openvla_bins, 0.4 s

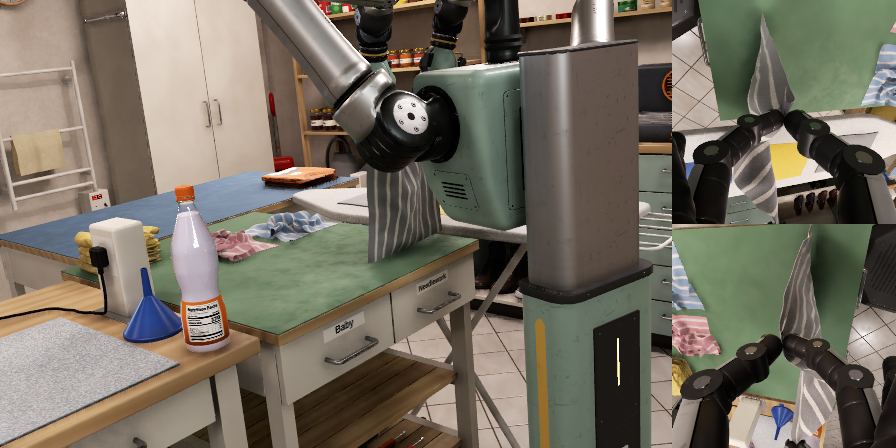R 218 -269 1703, -18 94 30, 73 33 -60, 0, tips 0 -10 145, 23 84 142, 0 7 147, -23 84 142. L 78 -213 1556, 1 87 49, -73 -33 60, 0, tips 0 10 146, 23 -85 142, 0 -8 148, -23 -84 142. Base. Camera 1347, -10 -97 -24

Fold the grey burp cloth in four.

129 121 125 130 127 130 0 128 128 128 128 128 128 128 128 128 128 128 128 129 121 124 128 128 129 0 128 128 128 128 126 127 128 128 128 128 128 128 128 128 128
